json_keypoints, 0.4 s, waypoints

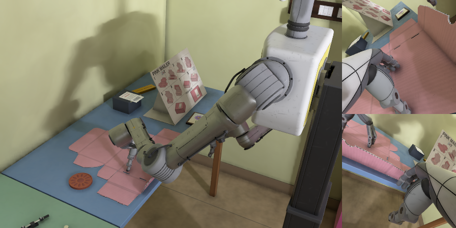R 371 -136 44, 19 1 -98, 96 -23 18, 68, tips 12 9 134, 25 93 136, 6 93 136, -11 94 132. L 605 60 17, 2 -2 -100, -18 98 -3, 100, tips 9 7 134, 25 -108 135, 7 -109 135, -11 -109 131. Base. Camera -143 1184 1051, 39 -77 -51, -88 -48 3
{"right": {"points": [348.3, -137.2, 162.1, 329.1, -126.0, 36.2, 413.4, -146.4, 52.5], "thumb": [11.7, 8.8, 134.2], "index": [24.8, 93.3, 135.5], "middle": [6.4, 93.3, 135.5], "ring": [-11.2, 94.3, 131.5]}, "left": {"points": [602.9, 62.9, 136.5, 594.7, 118.9, 15.0, 616.1, 1.3, 18.2], "thumb": [9.1, 7.3, 133.6], "index": [24.7, -108.2, 135.2], "middle": [6.5, -108.7, 135.1], "ring": [-11.3, -109.3, 131.3]}, "base": [0.0, 0.0, 0.000]}

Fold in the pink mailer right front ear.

{"right": {"points": [379.7, -135.0, 147.8, 360.7, -122.4, 21.9, 443.5, -149.1, 37.8], "thumb": [11.5, 9.4, 134.1], "index": [24.8, 92.6, 135.5], "middle": [6.4, 92.7, 135.5], "ring": [-11.2, 94.6, 131.5]}, "left": {"points": [602.9, 65.5, 118.5, 594.3, 113.1, -3.2, 613.1, 10.0, 0.3], "thumb": [11.2, -7.8, 136.3], "index": [24.6, -108.1, 135.3], "middle": [4.4, -110.0, 136.8], "ring": [-11.4, -109.7, 131.3]}, "base": [0.1, 0.0, 0.000]}
